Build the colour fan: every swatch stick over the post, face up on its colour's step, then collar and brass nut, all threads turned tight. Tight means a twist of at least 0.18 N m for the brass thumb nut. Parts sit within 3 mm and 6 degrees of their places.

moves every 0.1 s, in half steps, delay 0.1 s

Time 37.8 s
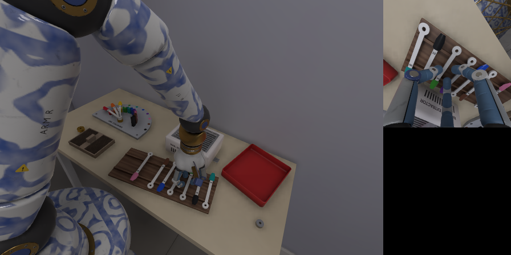C540 R508628344500600500404500527021t500481646i516509646m484509646e469502309

R500500500500500500500
hold
hold
R500508503500502500500
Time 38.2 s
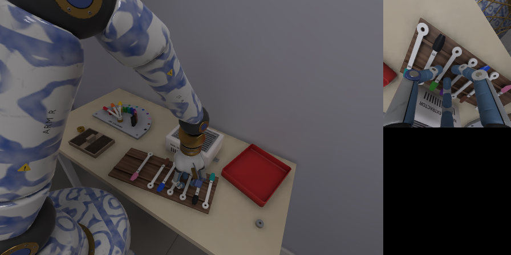C540 R508629343500600500404500527021t500481646i516509646m484509646e470503310

R500516503
R500520503
R500518500
R500514500
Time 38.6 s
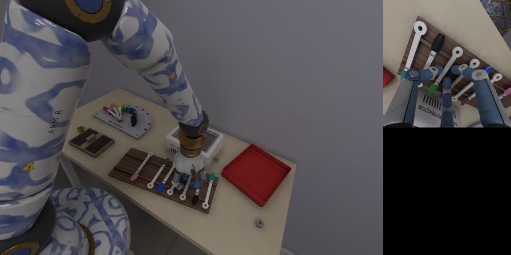C540 R508632344500600500404500528021t500481646i516509646m484509646e471504311

R500508500
R500504500
hold
Rt500505500i496498500m504498500
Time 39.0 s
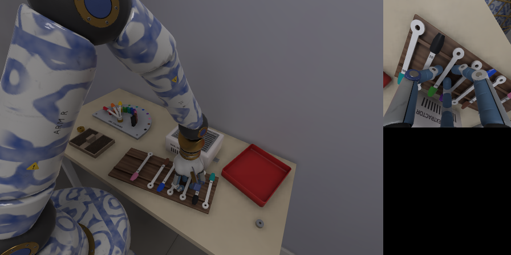C540 R508634344500600500404500528021t500481646i516509646m484509646e473505312

R500498500
Rt500505500i496498500m504498500
Rt500501500i499499500m501499500
Rt500503498i497497498m504497498
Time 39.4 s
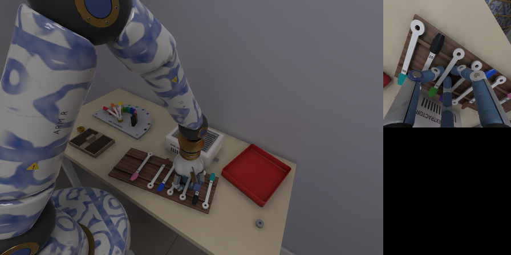C540 R508634344500600500404500528015t500485647i513508647m487508647e472505312

hold
R500492500t500505498i496497498m504497498
R500478500m502497499
R498452501i498497499
